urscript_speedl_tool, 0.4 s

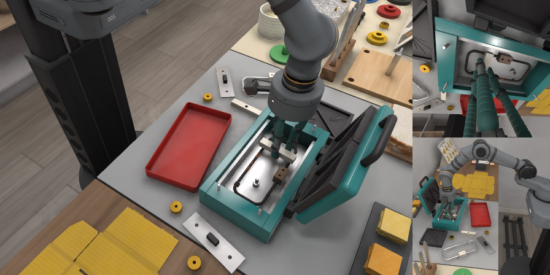R 179 596 474, 0 100 0, 38 0 -92, 27. Base. Camera 647, 1 77 64, 100 -1 0

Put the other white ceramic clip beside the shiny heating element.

speedl(in_tool([0.000, -0.019, -0.125, 0.00, 0.00, 0.01]), a=5)
rq_move(220)
set_base([0.000, 0.000, 0.000])
